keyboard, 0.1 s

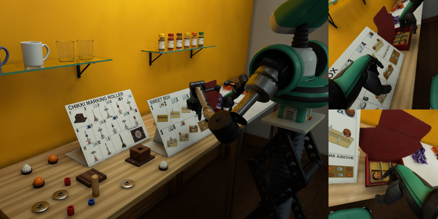R 387 533 1573, -10 98 -19, -36 14 92, 38, tips 14 10 124, 15 84 125, 6 43 74, -10 40 66, -22 39 59. L 193 487 1366, 12 99 7, 7 7 -100, 38, tips 15 -10 124, 15 -84 126, 6 -43 74, -10 -41 66, -22 -39 59. Base. Camera 660, 1 32 95, 100 -3 0

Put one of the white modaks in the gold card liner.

R> x1 B -1 21 -0.5
